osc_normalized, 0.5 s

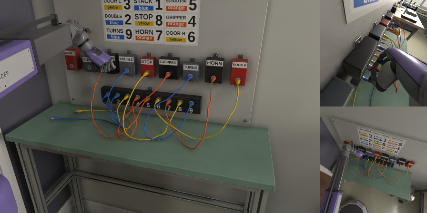R 793 286 1013, 29 22 -93, 28 -95 -14, 0, tips 16 37 104, 19 58 103, 7 32 69, -8 29 64, -17 31 56. Base. Camera -23 -525 1367, 76 49 -42, 53 -85 -1

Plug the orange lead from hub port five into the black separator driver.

[0.025, 0.010, -0.003, 0.000, 0.000, 0.000, 1.00, 0.000, 0.000, 0.000, 0.000, 0.000, 0.000, 0.000, 0.000, 0.000, 0.000, 0.000, 0.000, 0.000, 0.000, 0.000, 0.000, 0.000, 0.000]
